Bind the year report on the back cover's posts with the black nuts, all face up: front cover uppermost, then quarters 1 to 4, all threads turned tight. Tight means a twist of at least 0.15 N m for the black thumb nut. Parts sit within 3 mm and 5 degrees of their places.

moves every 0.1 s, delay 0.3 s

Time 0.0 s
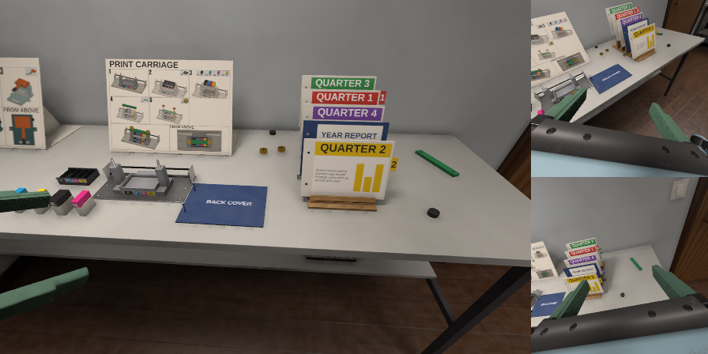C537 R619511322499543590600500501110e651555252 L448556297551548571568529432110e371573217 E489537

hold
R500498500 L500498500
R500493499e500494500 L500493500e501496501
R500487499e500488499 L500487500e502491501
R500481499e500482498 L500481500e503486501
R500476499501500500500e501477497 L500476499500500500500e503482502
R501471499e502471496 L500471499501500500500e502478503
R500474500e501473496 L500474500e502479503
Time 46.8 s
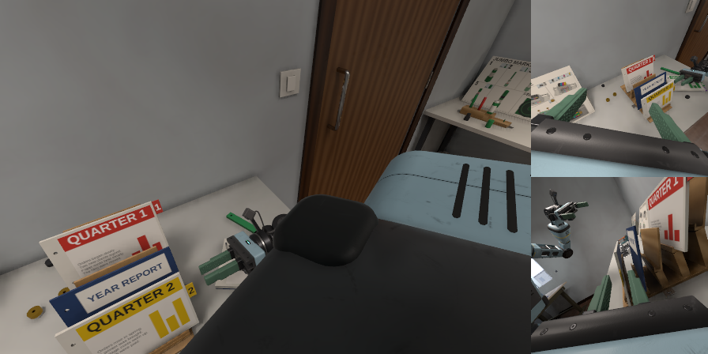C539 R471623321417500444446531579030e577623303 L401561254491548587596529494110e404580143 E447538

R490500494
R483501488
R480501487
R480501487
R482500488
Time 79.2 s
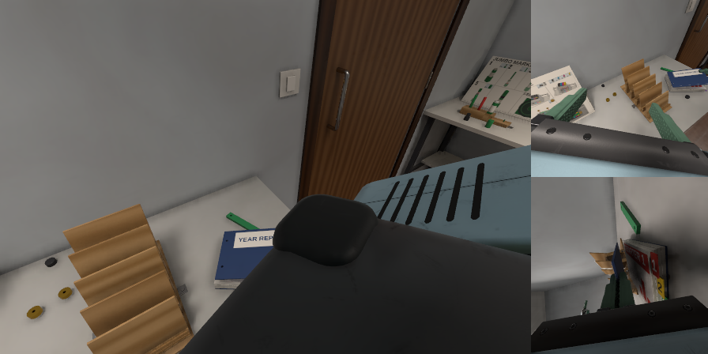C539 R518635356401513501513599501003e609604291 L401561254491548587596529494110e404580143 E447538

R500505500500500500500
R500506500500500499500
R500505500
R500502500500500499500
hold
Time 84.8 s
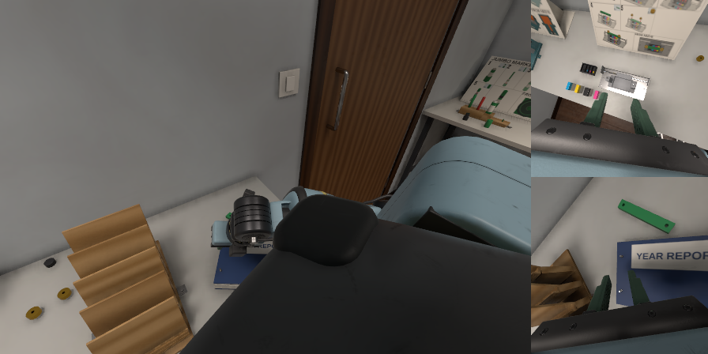C539 R480632348465587536593529522030e574599339 L354579220453586518574528561042e399568146 E447538

B496498445
B495498438
B495497431
B495497427
B494497424
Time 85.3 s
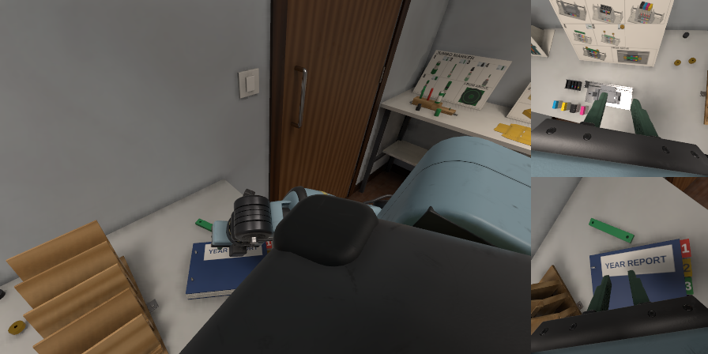C539 R480632348465587536593529522030e574599338 L354579220453587518574528561042e399568145 E447538

B494497421
B494497420
B494497420
B494497424
B495497428
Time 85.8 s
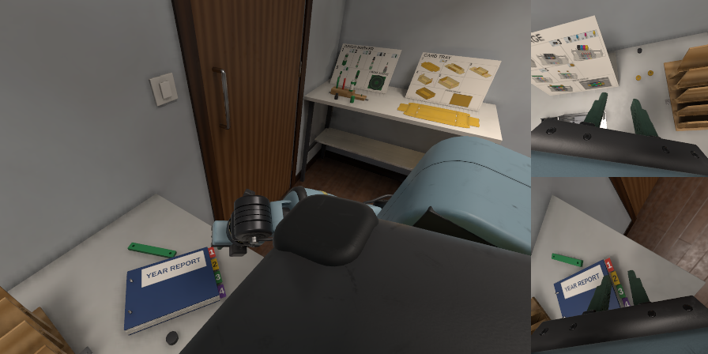C539 R480632348465587536593529522030e575599338 L354579220453587518574528561042e399568146 E447538

B495497434
B495497439
B496498447
B497499455
B498499466
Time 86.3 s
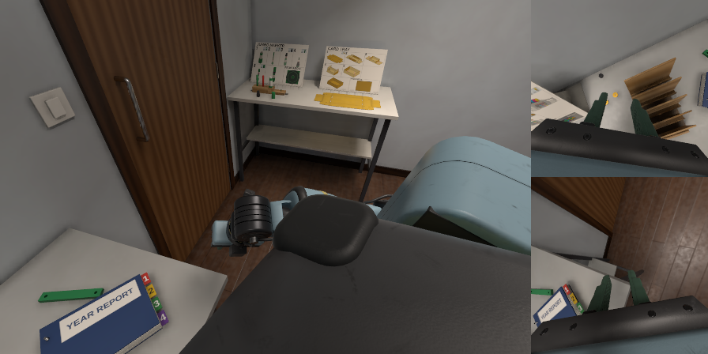C539 R480632348465587536593529522030e574599339 L354579220453587518574528561042e399568146 E447538

B498499476
B499499486
hold
hold
hold
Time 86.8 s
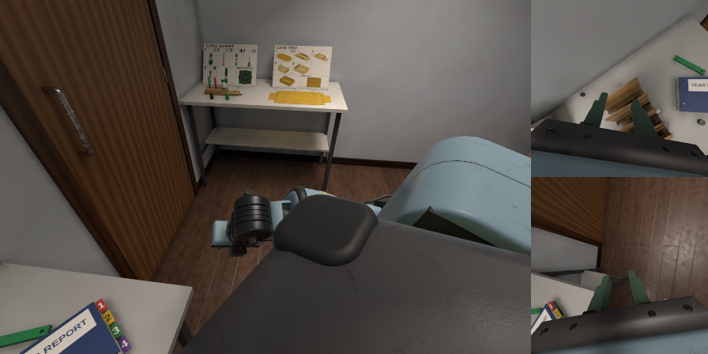C539 R480632348465587536593529522030e575599339 L354579220453587518574528561042e399568146 E447538

hold
hold
L494505494501498500500
L486512487502495500500
L478519478503492500500
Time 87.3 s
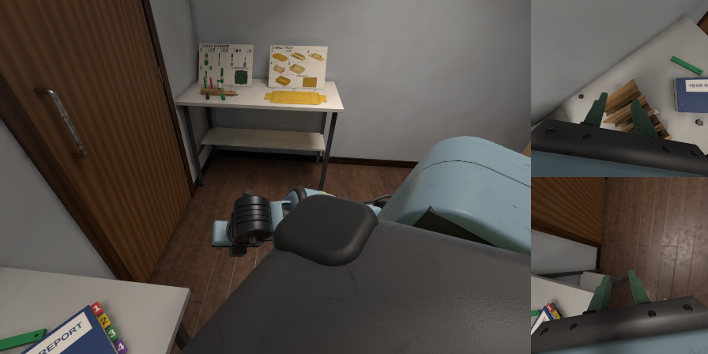C539 R480632348465587536593529522030e574599339 L354579220453587518574528561042e399568146 E447538

L472524472504490501500
L470527469505488501500
L469528468506488501500
L468528468506488501500
L467528469505488501500
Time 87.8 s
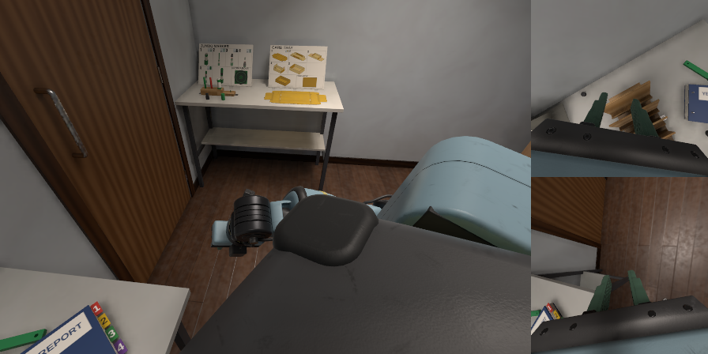C539 R480632348465587536593529522030e574599339 L345586211451586516567525569042e403569138 E447538

L467529470505488501500
L467530471505489501500
L467531471505489501500
L468533472505489502500
L472536473505488502500
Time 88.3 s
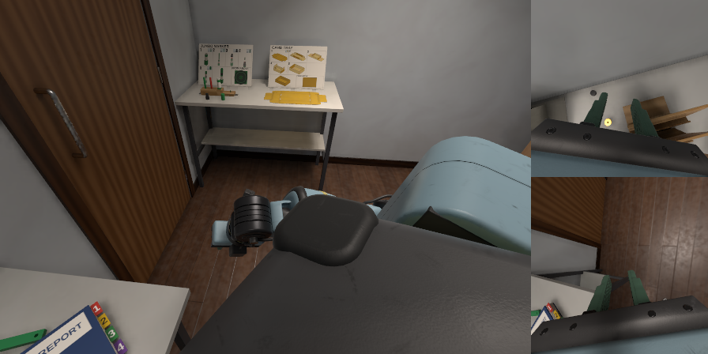C539 R480632348465587536593529522030e574599339 L328602194447584513549518585042e408570130 E447538

L476539474506487502500
L483543476506486502500
L491546478505486502500
L499545482505487503500
L504540486505488503500
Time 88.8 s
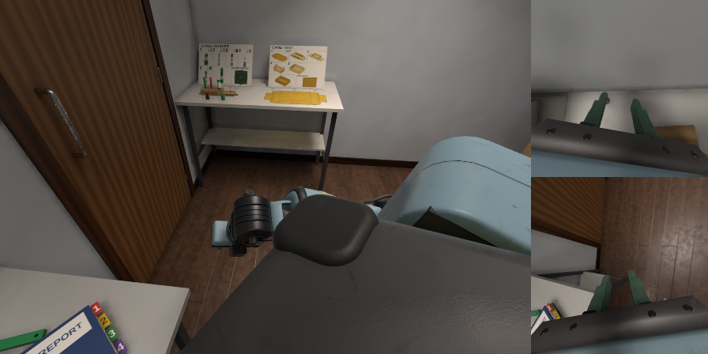C539 R480632348465587536593529522030e574599339 L312621179442581509529510595042e409576132 E447538

L506530490504491502500
L505520493502494501500
L503511497501497500500
hold
hold
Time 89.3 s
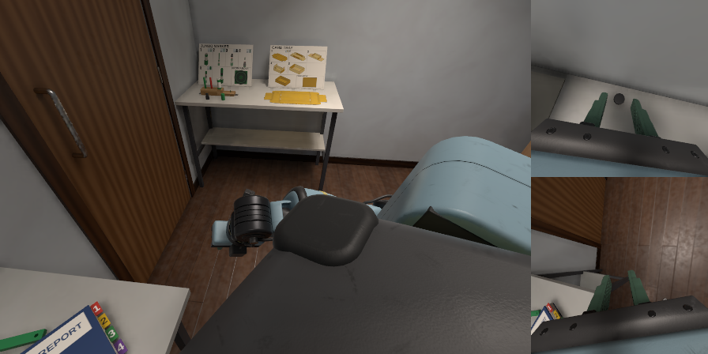C539 R480632348465587536593529522030e574599339 L311642169437578504507501600042e413585133 E447538

hold
E506500
E524500
E551500
E581500
E610500
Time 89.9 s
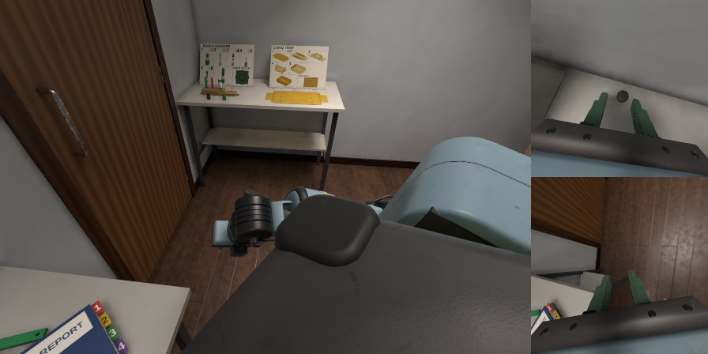C539 R481632349465587536593529521030e576599338 L311645171437578503506500600042e412586134 E448538

E634500
E651500
E660500
E661500
E654500
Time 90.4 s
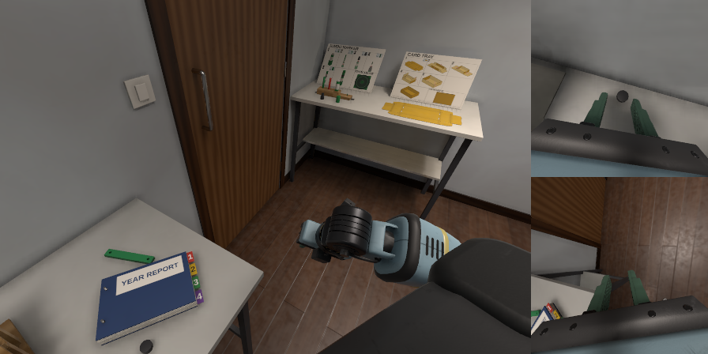C539 R533632348484587547594529480030e615599299 L304645259445578530547500588042e380586183 E473538

E638500
E616500
E588500
E555500
hold
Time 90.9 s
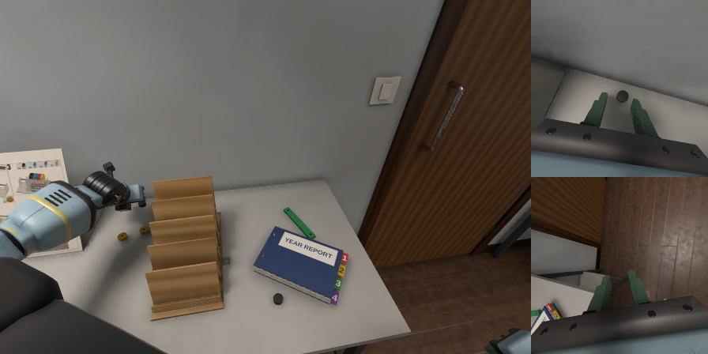C539 R616632281528587542541529413030e627599187 L406645408489578562599500517042e392586301 E525538

hold
hold
hold
hold
hold
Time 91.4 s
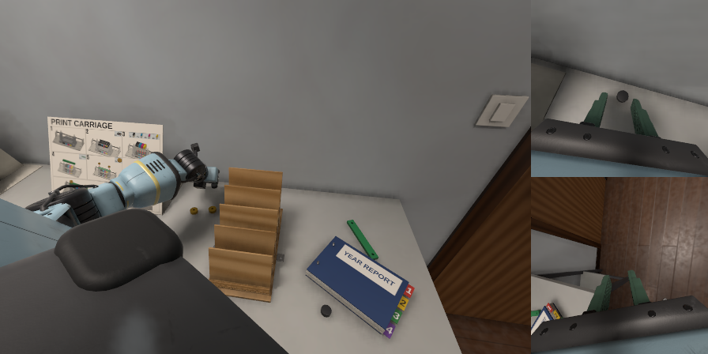C539 R626632253537587534519529406030e612599158 L453645427505578563600500492042e413586327 E540538

L503506503
L506512507
L506514508
L505512508
L503511507
L502509506
L501506504
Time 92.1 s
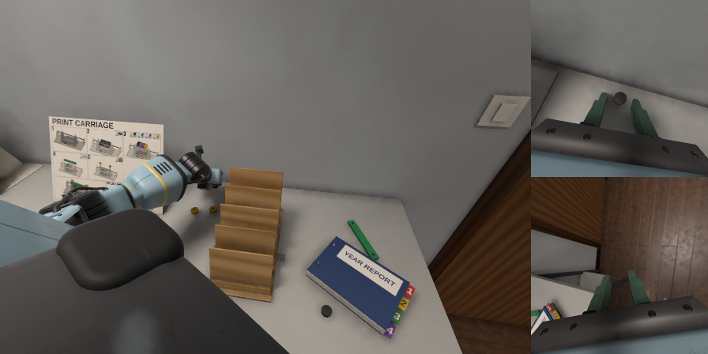C539 R626632252537587533518529406030e612599158 L455649430505578563600500491042e418589329 E540538

hold
hold
L500500500500500500460
L500500500500500500460
L499500500500500500462
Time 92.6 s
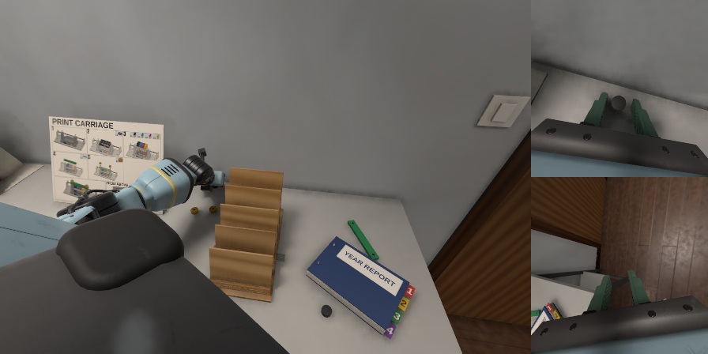C539 R626632252537587534518529406030e612599158 L456653433505578563600500491042e423591330 E540538

L499500501
L500499500
L501492498
L500485497
L499481496
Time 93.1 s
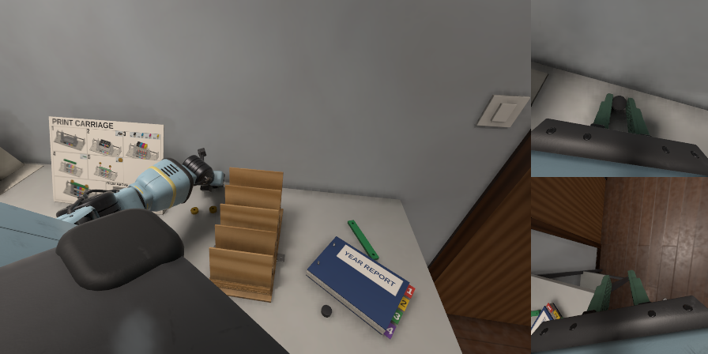C539 R626632252537587534518529406030e612599158 L456653433505578563600500491024e423591330 E540538

L499483496
L500490498
L500497500
L500500500
hold
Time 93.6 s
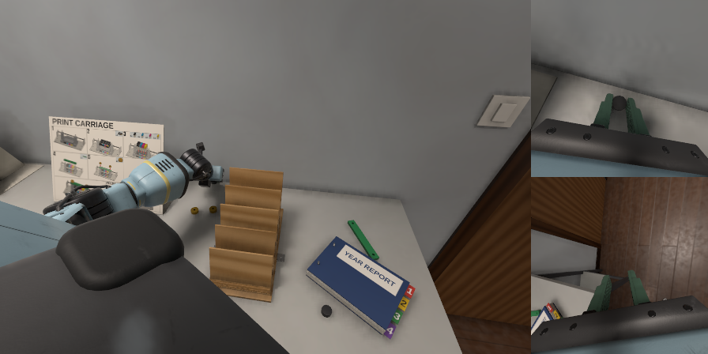C539 R626632252537587534518529406030e612599158 L456647431505578563600500491024e418588329 E540538

L500498500
L503490499500502500500
L507480498499504500500
L511468496499507500500
L516458493499509500500
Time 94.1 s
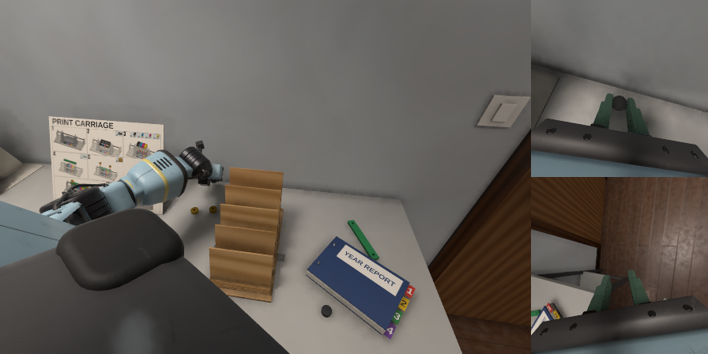C539 R626632252537587534518529406030e612599158 L456645431505578563600500491024e417587329 E540538

L521454489499510500500
L524455486498510500500
L526457483498510500500
L528459480499510499500
L531462477500510499500
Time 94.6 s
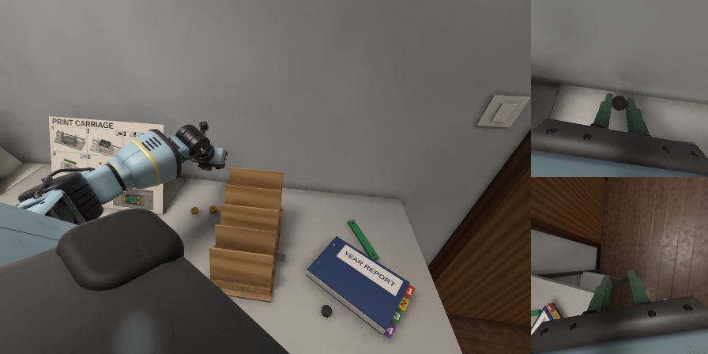C539 R626632252537587534518529406030e612599158 L464625427514579560597500477024e412580331 E540538

L532466474500510499500
L534469472500510499500
L535474469499511499500
L537480467500511499500
L538486465500511499500
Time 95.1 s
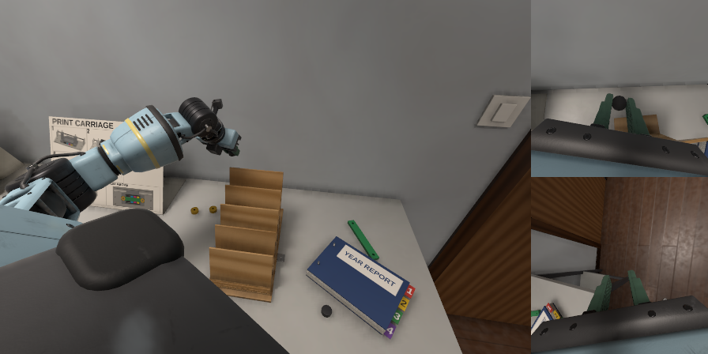C539 R626632252537587534518529406030e612599158 L479606416524579556592499461024e410573332 E540538

L539492463500511500500
L539497463500511500500
L539503464500511500500
L539508464500511500500
L539513466500511500500
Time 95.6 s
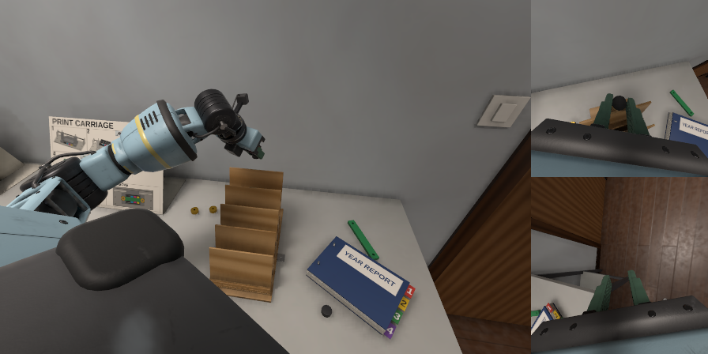C539 R626632252537587533518529406030e612599158 L501596396537579549581499442024e414574334 E540538

L539518467500512500500
L538524471500512500500
L538529474500512500500
L536533477500512500500
L535535480500512500500
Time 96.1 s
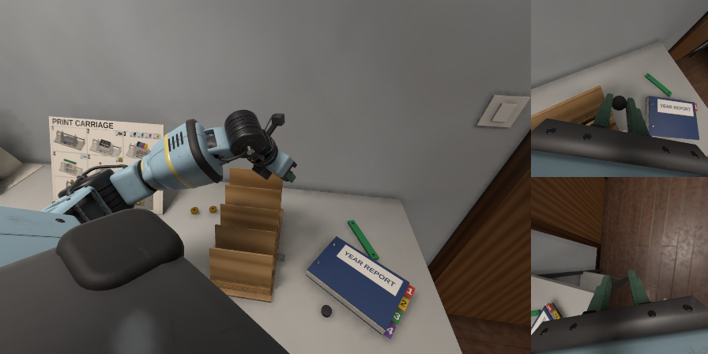C539 R626632252537587533518529406030e612599158 L522602377546579540567499425024e425582336 E540538

L535537482500512500500
L533537484500511499500
L530535484501510499500
L526531486501509499500
L520523489501507499500
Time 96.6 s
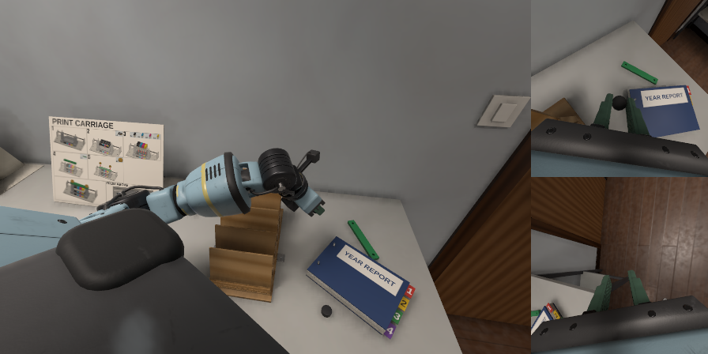C539 R626632252537587533518529406030e612599158 L540619367553579530550499413024e437592334 E540538

L514516492501504499500
L507508495501502499500
hold
hold
hold
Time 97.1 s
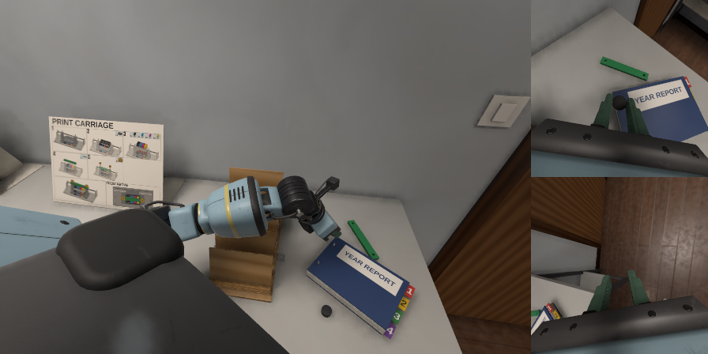C539 R626632252537587534518529406030e612599158 L553634360558578523537500407024e446599331 E540538

L501504499
L502509498
L503512497
L503511497
L502511497
L502511498
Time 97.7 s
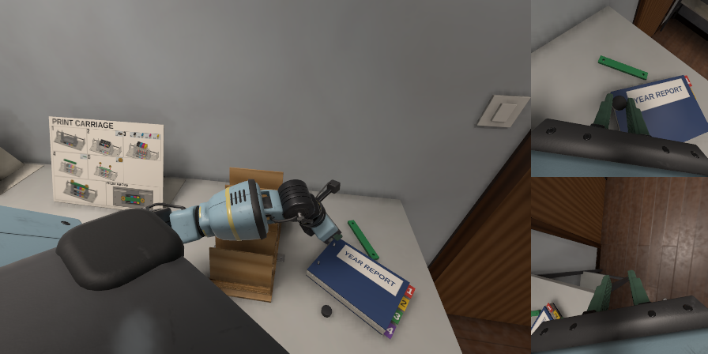C539 R626632252537587534518529406030e612599158 L554636359559577523536500407024e447600330 E540538

L502509499
L501507500
L500506500
L500505500
L500503500
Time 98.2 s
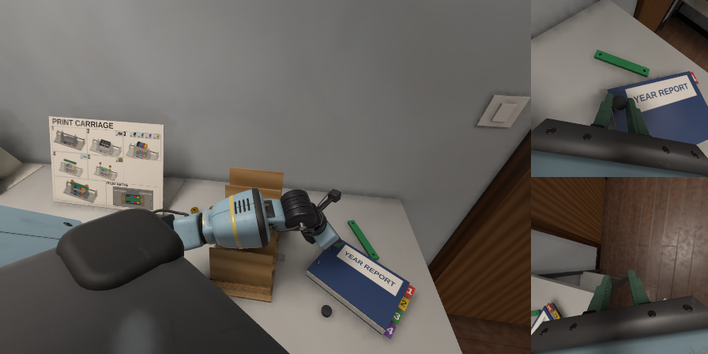C539 R626632252537587534518529406030e612599158 L555641358559577523536500407024e448603328 E540538

hold
hold
hold
L499500500500500500513
hold
L500500500
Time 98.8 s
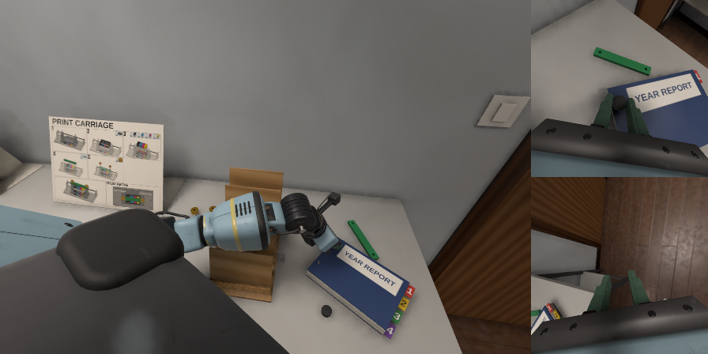C539 R626632252537587534518529406030e612599158 L555644358559577523536500407024e448603328 E540538

hold
hold
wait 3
L500501500498500504500
L500502499495500511500
L500501499494500515500
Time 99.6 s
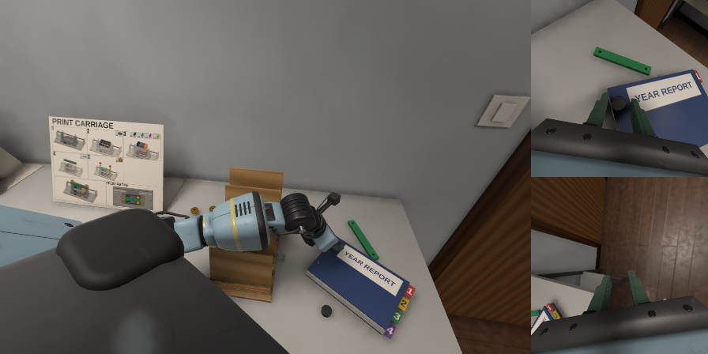C539 R626632252537587534518529406030e612599158 L555644358559577523536500407037e448603328 E540538

L500501498494500516500
L500501499493500517500
L500501498493501517500
L500501498493501517500
L499501498494500517500
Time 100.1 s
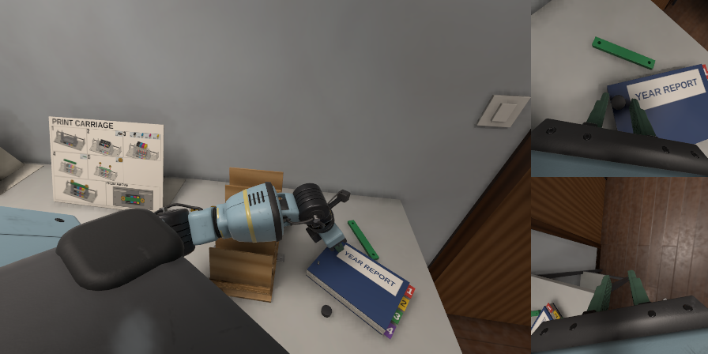C539 R626632252537587534518529406030e612599158 L555644358543589517537500407037e456600331 E540538

L499500499494500517500
L499501499493500517500
L499500499494489513500
L500500499497468506500
L499500500499453502500
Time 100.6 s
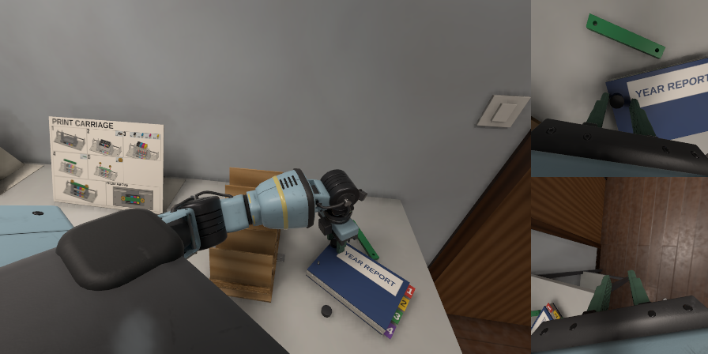C539 R626632252537587533518529406030e612599158 L555645358515599506536500407037e474593333 E540538

L499500499500448501500
L500501500500448501500
L500501500500447501500
L500500500500448501500
L500500500500448501500
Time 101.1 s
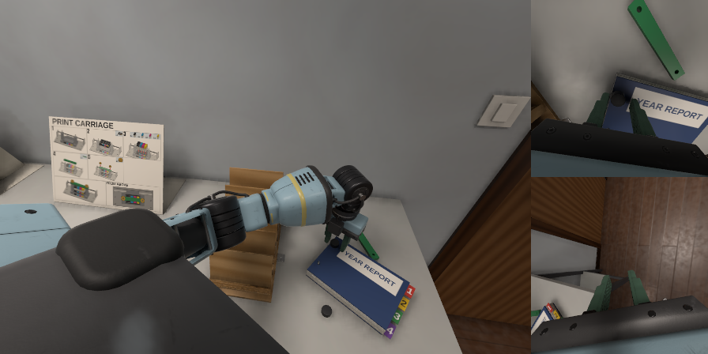C539 R626632252537587534518529406030e612599158 L554645358500600500577500436037e482592330 E540538

L499500500500459501500
L499501500500480501500
Le502503497
hold
hold
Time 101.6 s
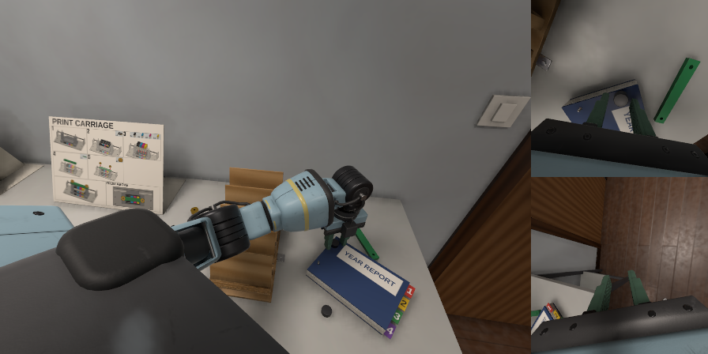C539 R626632252537587534518529406030e612599158 L554645358500600500596500528037e483595327 E540538

hold
L501500501500500500497
L501500502500500500463e500496503
L501500502e499496503
hold
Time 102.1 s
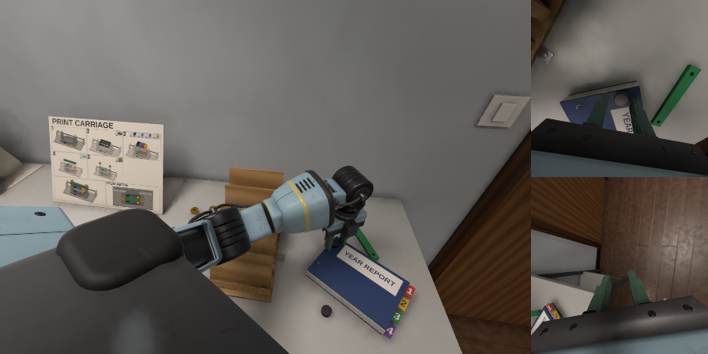C539 R626632252537587534518529406030e612599158 L554645358500600500593500537037e484596326 E540538

hold
L500500501500504500500
L500500501500522499500
L500500501500541499500
L500500501501550499500
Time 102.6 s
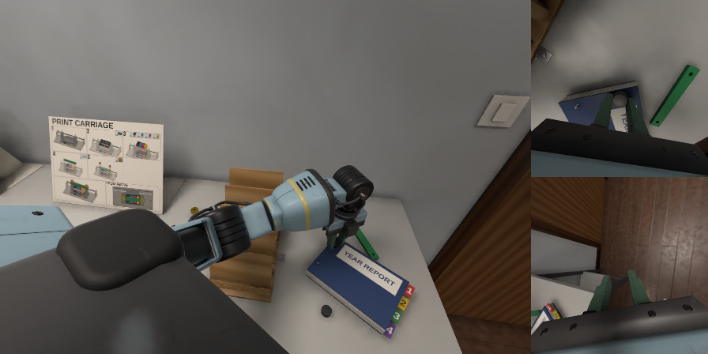C539 R626632252537587534518529406030e612599158 L555645358500600500593500536024e484595327 E540538

L501500501501552498500
L501500500500552498500
L502500500500552499500
L502500499500552499500
L501500499500552498500
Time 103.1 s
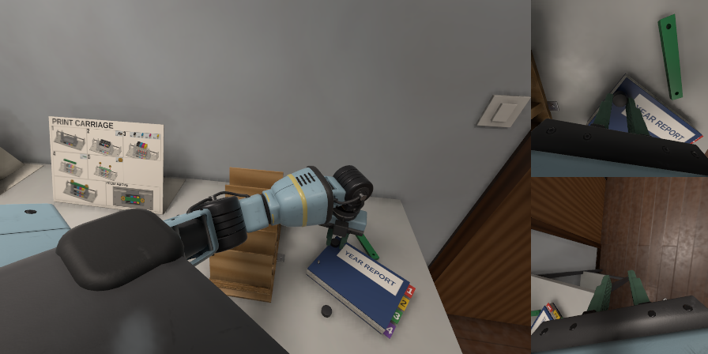C539 R626632252537587534518529406030e612599158 L554645359500600501591501459024e482592330 E540538

L501499499499552498500e498496503
L500499500499552499500
L501499499500552499500
L500499500500552499500
L500499499500552499500
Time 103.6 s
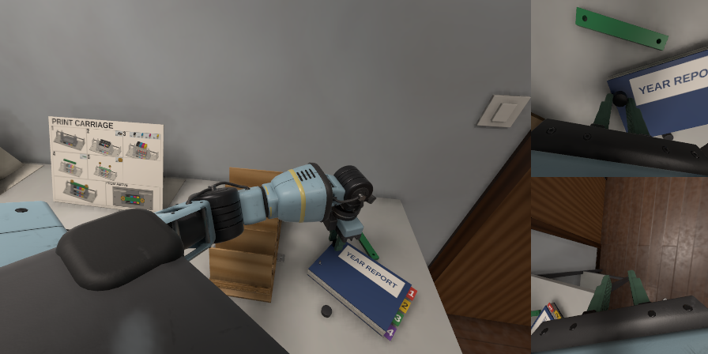C539 R626632252537587534518529406030e612599158 L554645359500600501526501404024e481588333 E540538

L501499499500552499500
L501499499500552499500
L500499500500552499500
L500499500500552499500
L500499500501552499500
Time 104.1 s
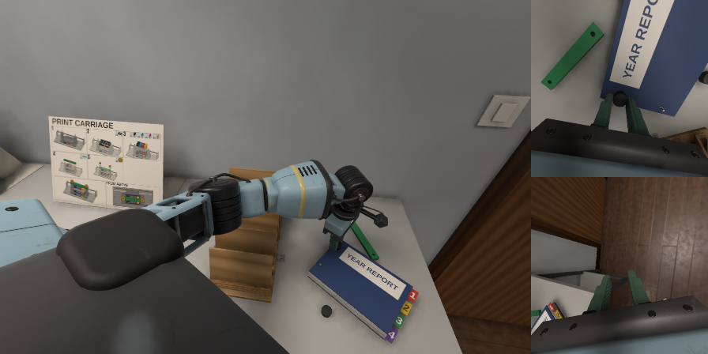C539 R626632252537587534518529406030e612599158 L555645358500600500428500431024e481584335 E540538

L500499500501551499500
L500499500500552499500
L500500500500552499500
L500499501500552499500e499498501
L500500501500552499500
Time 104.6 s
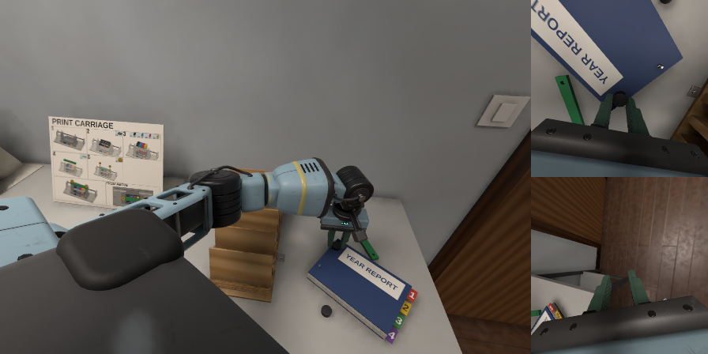C539 R626632252537587534518529406030e612599158 L554645358500600500402500521024e481580337 E540538

L500500500500548499513
L500500500500531499500
hold
L500500500
L500500500500496500500
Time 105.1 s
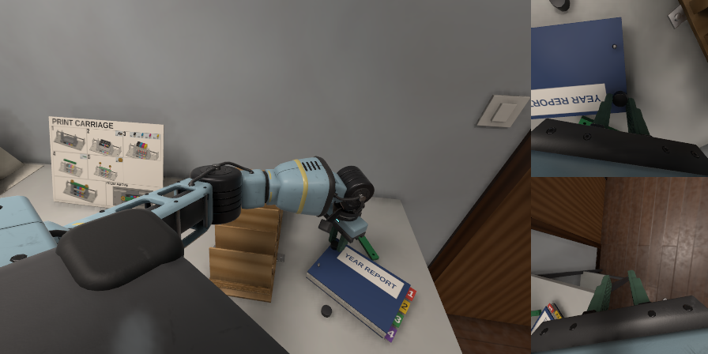C539 R626632252537587534518529406030e612599158 L555645358500600500452500588025e481578338 E540538

L500500500500477500500
L500500500500457501500
L500500500500447501500
L500500500500445500500
L500500500500446500500
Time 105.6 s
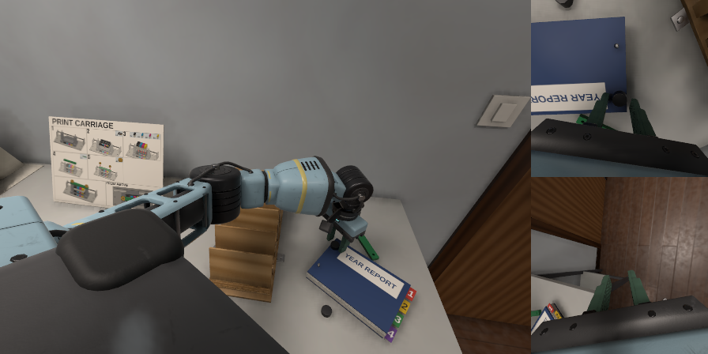C539 R626632252537587534518529406030e612599158 L555645359500600500448500585037e481578338 E540538

L499500500499445501500
L500500500499445501500e500508496
L500500500500445501500
L500501500500446501500
L500500500500445501500
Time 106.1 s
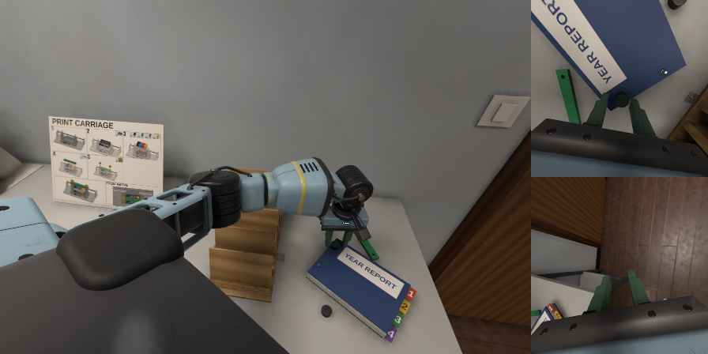C539 R626632252537587534518529406030e612599158 L554645359500600500400500501037e481581337 E540538

L499500500500445501500
L499500500500445501500
L500500500500446500500e500509495
L500500500500445500500
L500500500500446501500
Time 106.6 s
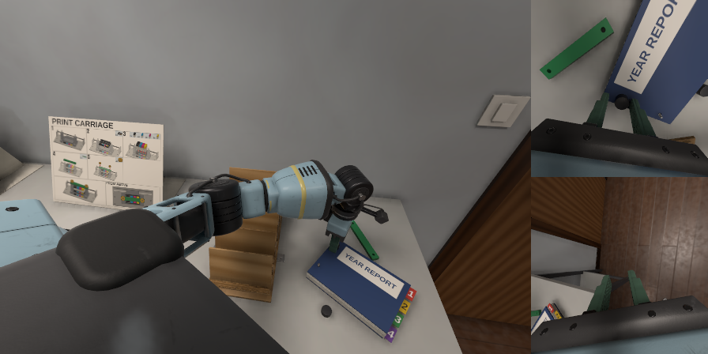C539 R626632252537587534518529406030e612599158 L554645359500600500457500410037e481584335 E540538

L500501500500445501500
L500501500500446501500
L499500500500446501500
L499500500500445501500e503510493
L500500500500445501500
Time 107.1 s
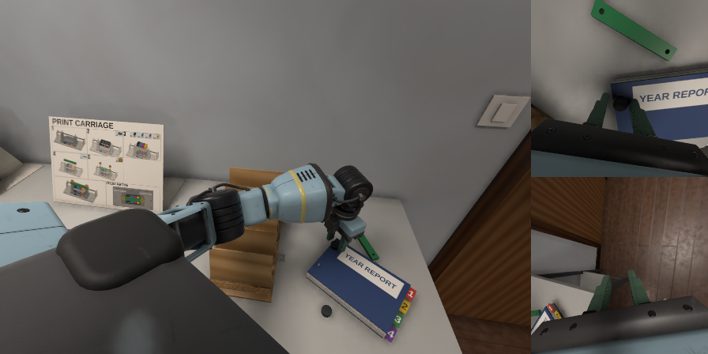C539 R626632252537587534518529406030e612599158 L555645359501600500546500411037e482588333 E540538

L500500499499445501500
L500500500500445501500
L500501500500446501500
L500501500500446501500
L499500500500445501500e505509490
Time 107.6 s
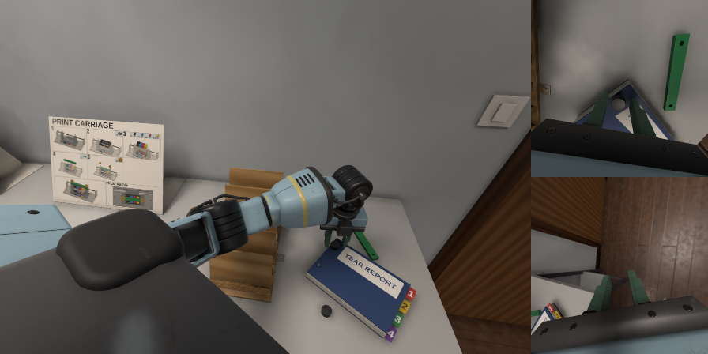C539 R626632252537587534518529406030e612599158 L554645359500600500600500504037e483593329 E540538

L499500499500445501500
L500500500500445501500
L500501500499449501500
L500501500499469501500
L500500499500489501500
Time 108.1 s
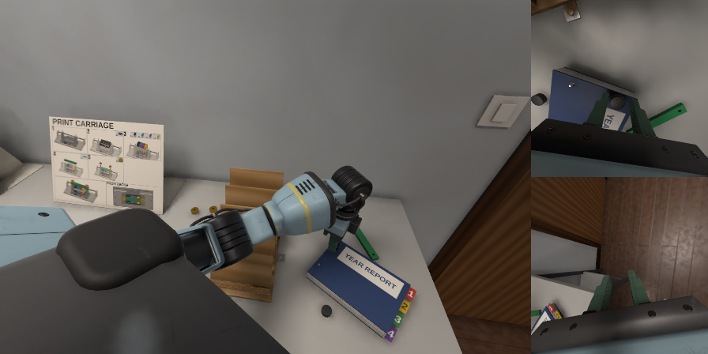C539 R626632252537587534518529406030e612599158 L555645359501600501548499588037e485598325 E540538

L500500500
hold
L500500500500500500500
hold
L500499500500500500497
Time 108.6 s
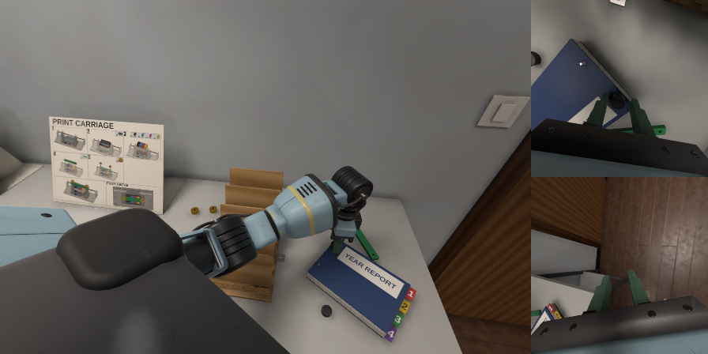C539 R626633252537587534518529406030e612599158 L555645359500600500512500599037e487599323 E540538

L500499499
L500499498500500500466
hold
hold
hold
L500500500500512500500e494494509
